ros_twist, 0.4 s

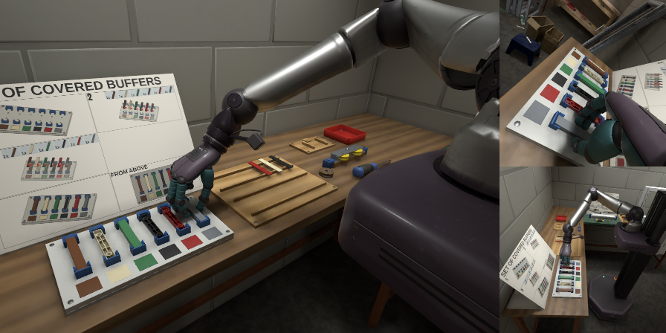R 476 205 24, -1 4 -100, -7 100 4, 19, tips 15 30 124, 24 64 125, 6 64 125, -10 40 61, -21 39 55. Base. Camera -33 405 398, 74 -50 -45, -53 -85 6

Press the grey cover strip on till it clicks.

twist: {linear: {x: -0.001, y: -0.001, z: 0.035}, angular: {x: -0.10, y: -0.02, z: 0.12}}
gripper: {position: 0.009}
thumb: {thumb_x: 0.000, thumb_y: 0.013, thumb_z: 0.000}
index: {index_x: 0.000, index_y: -0.016, index_z: 0.000}
middle: {middle_x: 0.000, middle_y: -0.015, middle_z: 0.000}
ring: {ring_x: -0.001, ring_y: 0.001, ring_z: 0.006}
little: {little_x: -0.001, little_y: -0.002, little_z: 0.010}
cmd_vel: {linear: {x: 0.000, y: 0.000}, angular: {z: 0.000}}
